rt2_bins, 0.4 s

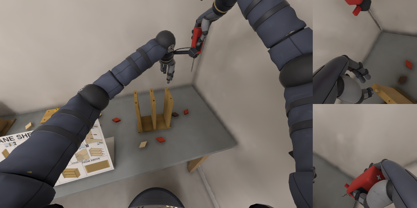R 700 -198 485, 0 0 -100, 97 25 0, 34, tips 25 29 122, 23 79 125, 4 78 125, -12 65 120, -27 73 109. L 632 -68 324, -11 3 -99, -96 26 11, 16, tips 16 -31 125, 24 -62 126, 6 -62 125, -10 -40 66, -21 -39 60. Base. Head 0 47. Camera 129 0 669, 68 0 -73, 0 -100 0

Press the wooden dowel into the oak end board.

0 128 128 128 128 128 128 204 128 128 128 128 128 128 128 128 128 128 128 128 128 128 128 128 128 128 128 128 128 212 128 128 128 128 128 128 128 128 128 128 128 128 128 128 128 128 128 128 128 128
